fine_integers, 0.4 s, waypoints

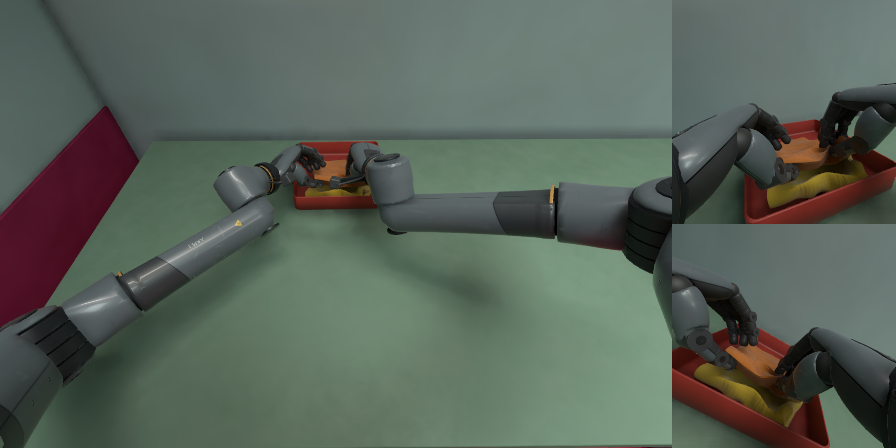R 703 -39 61, 37 18 -91, 93 1 38, 0, tips 15 41 122, 24 55 125, 6 57 125, -13 50 121. L 708 42 63, 29 -65 -70, -93 -2 -37, 32, tips 17 -22 123, 26 -71 125, 6 -71 125, -15 -71 121. Base. Head 0 49. Camera 128 0 540, 66 0 -75, 0 -100 0
70265,-3928,6067,20321,21246,5938,0,1471,4142,12203,2419,5491,12462,560,5663,12467,-1285,5025,12102,70784,4154,6291,17890,-20236,10781,3232,1688,-2238,12337,2572,-7107,12465,560,-7133,12457,-1471,-7073,12075,0,0,0,-10,8491

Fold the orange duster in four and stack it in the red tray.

70163,-3906,5901,20379,21278,5861,0,1866,5602,11627,2325,4453,12050,560,5148,12251,-1293,5003,12096,70798,4136,6273,17885,-20206,10661,3312,1697,-2210,12339,2620,-7084,12470,560,-7171,12453,-1471,-7091,12069,95,0,-5,-10,8500
